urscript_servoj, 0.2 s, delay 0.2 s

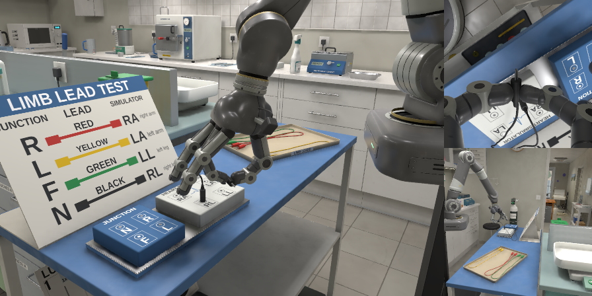R joints -17 13 14 132 -14 26 -4, 439 229 117, 19 12 -98, 80 55 22, 5, tips 0 -18 158, 30 94 176, 0 11 160, -30 94 176. Torso joints 790. Base. Camera 298 857 409, 22 -92 -33, -97 -24 1
servoj([-0.3007, 0.2241, 0.2530, 2.3090, -0.2401, 0.4569, -0.0649])
rq_move(246)
set_thumb([0.000, -0.018, 0.158])
set_index([0.030, 0.094, 0.176])
set_middle([0.000, 0.011, 0.160])
set_ring([-0.030, 0.094, 0.176])
set_torso([0.790])
set_base([0.000, 0.000, 0.0000])

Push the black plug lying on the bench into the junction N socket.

servoj([-0.2019, 0.4691, 0.4218, 2.0554, -0.2533, 0.4312, -0.4229])
rq_move(255)
set_thumb([0.000, -0.013, 0.155])
set_index([0.030, 0.094, 0.177])
set_middle([0.000, 0.004, 0.156])
set_base([0.000, 0.000, 0.0001])
